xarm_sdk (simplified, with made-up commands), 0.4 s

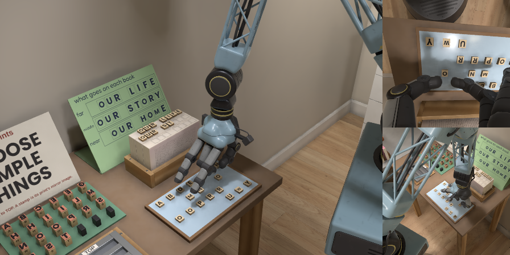R 526 -76 828, 2 7 -100, 29 96 7, 18, tips 0 -21 158, 30 125 157, 0 20 160, -30 124 157. Camera 131 787 1608, 40 -73 -56, -88 -47 -2
arm.set_servo_cartesian([525.9, -76.3, 828.2, 175.9, 0.0, 163.2])
arm.set_gripper_position(98)
arm.move_thumb(0.0, -21.1, 158.2)
arm.move_index(30.3, 124.6, 156.9)
arm.move_middle(0.0, 19.7, 160.4)
arm.move_ring(-30.3, 124.4, 157.1)

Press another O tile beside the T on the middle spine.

arm.set_servo_cartesian([525.6, -76.0, 820.7, 176.3, -0.3, 163.2])
arm.set_gripper_position(101)
arm.move_thumb(0.0, -20.6, 157.5)
arm.move_index(30.3, 124.7, 156.9)
arm.move_middle(0.0, 19.8, 160.3)
arm.move_ring(-30.3, 124.1, 157.4)
